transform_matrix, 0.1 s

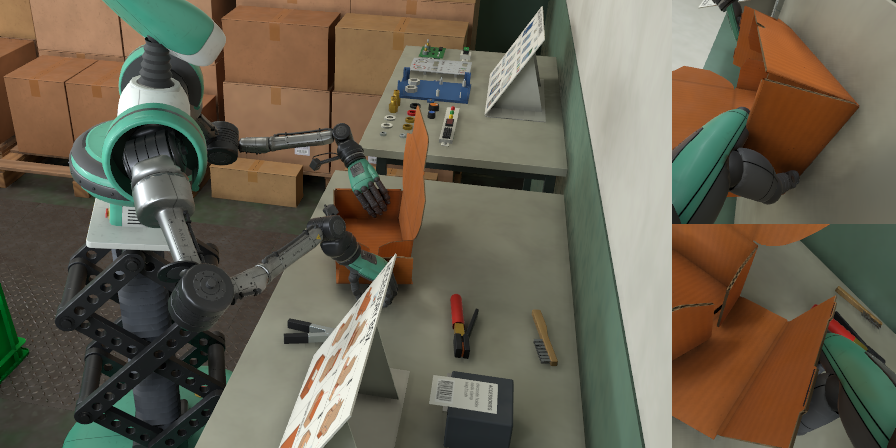R 474 -218 21, 0 11 -99, 100 -6 -1, 31, tips 15 24 124, 21 70 125, 4 70 125, -13 71 121, -28 73 109. L 562 153 23, 48 -23 -85, 17 97 -17, 5, tips 15 -32 124, 21 -51 125, 4 -52 126, -12 -54 122, -28 -56 109. Base. Camera 157 -1586 993, 15 86 -49, 99 -16 2
right matrix: 0.065 0.998 -0.004 0.474 0.992 -0.065 0.108 -0.218 0.107 -0.011 -0.994 0.021; gripper: 0.031; thumb: 0.015 0.024 0.124; index: 0.021 0.070 0.125; middle: 0.004 0.070 0.125; ring: -0.013 0.071 0.121; little: -0.028 0.073 0.109
left matrix: -0.860 0.172 0.480 0.562 0.065 0.971 -0.231 0.153 -0.506 -0.168 -0.846 0.023; gripper: 0.005; thumb: 0.015 -0.032 0.124; index: 0.021 -0.051 0.125; middle: 0.004 -0.052 0.126; ring: -0.012 -0.054 0.122; little: -0.028 -0.056 0.109
base: 0.000 0.000 0.000

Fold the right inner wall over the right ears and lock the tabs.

right matrix: 0.065 0.998 -0.007 0.473 0.992 -0.064 0.106 -0.209 0.106 -0.013 -0.994 0.018; thumb: 0.015 0.023 0.125; index: 0.021 0.071 0.125; little: -0.027 0.072 0.109
left matrix: -0.854 0.178 0.489 0.561 0.065 0.969 -0.239 0.153 -0.517 -0.173 -0.839 0.012; gripper: 0.000; thumb: 0.017 -0.051 0.119; index: 0.020 -0.045 0.121; middle: 0.005 -0.047 0.122; ring: -0.012 -0.051 0.121; little: -0.027 -0.053 0.109
